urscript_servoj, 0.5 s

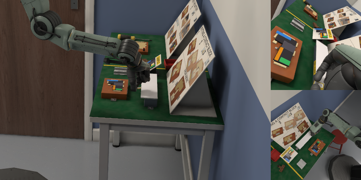R joints 34 19 68 42 -84 -93, 581 -172 61, 11 2 -99, 58 81 8, 0, tips 22 41 129, 24 68 131, 8 53 85, -13 49 76. Torso joints 787. Base. Camera 30 -1814 861, 29 86 -42, 96 -29 5
servoj([0.6017, 0.3378, 1.1946, 0.7332, -1.4651, -1.6295])
rq_move(254)
set_thumb([0.022, 0.041, 0.129])
set_index([0.024, 0.068, 0.131])
set_middle([0.008, 0.053, 0.085])
set_ring([-0.013, 0.049, 0.076])
set_torso([0.787])
set_base([0.000, 0.000, 0.0000])

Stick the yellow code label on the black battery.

servoj([0.5691, 0.0884, 1.5067, 0.7333, -1.2140, -1.1753])
rq_move(255)
set_thumb([0.022, 0.041, 0.128])
set_index([0.024, 0.068, 0.130])
set_middle([0.008, 0.053, 0.086])
set_ring([-0.013, 0.049, 0.077])
